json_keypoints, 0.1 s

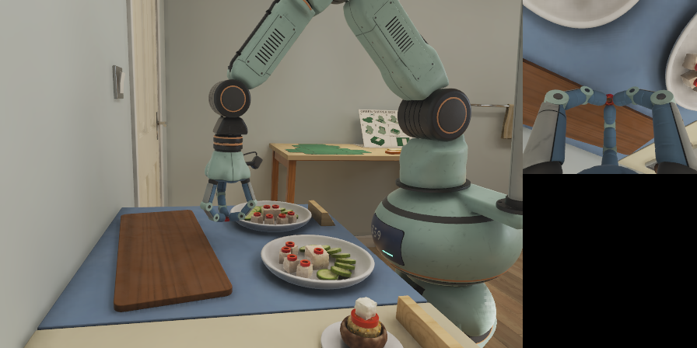R 466 51 58, 1 0 -100, -16 99 0, 12, tips 0 -14 132, 12 7 132, -12 7 132. Base. Camera 525 780 309, -17 -96 -20, -98 17 3
{"arm": {"points": [464.6, 51.4, 178.5, 468.4, 35.8, 58.5, 463.3, 66.9, 58.4], "thumb": [0.0, -14.2, 132.1], "index": [11.6, 7.1, 131.6], "middle": [-11.8, 6.7, 131.7]}, "base": [0.0, 0.0, 0.000]}

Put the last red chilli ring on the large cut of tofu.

{"arm": {"points": [422.9, 80.1, 178.1, 424.3, 70.4, 58.1, 421.9, 90.3, 58.1], "thumb": [0.0, -12.2, 130.4], "index": [8.5, 5.2, 129.7], "middle": [-8.8, 4.0, 129.4]}}
